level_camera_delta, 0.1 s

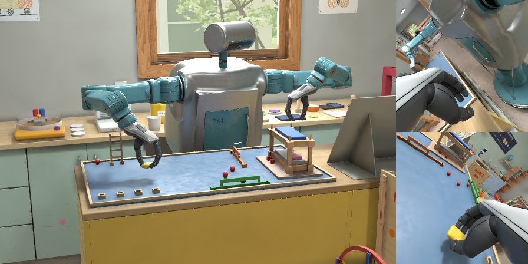R -172 527 1738, 0 100 0, 94 0 -33, 23, tips 15 26 124, 24 65 125, 6 64 125. L 387 470 2145, 0 100 0, 99 0 17, 22, tips 15 -28 124, 23 -65 125, 6 -65 125. Base. Camera 591, 0 24 97, 100 1 0

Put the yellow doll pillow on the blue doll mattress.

R552479505500512500485t501513497i499495499m500493497 L500500500500500500501t500500500i500501501m500500500 B500500500
